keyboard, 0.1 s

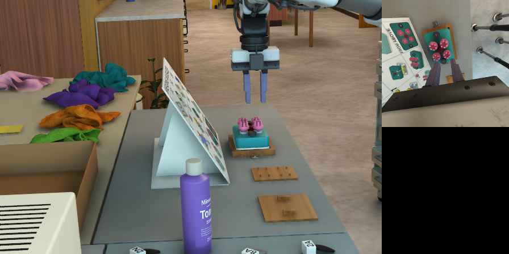R 142 364 1432, 1 100 0, 100 -1 2, 25. Base. Camera 497, -1 29 96, 100 4 0

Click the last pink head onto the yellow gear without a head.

> r9 j1 z40
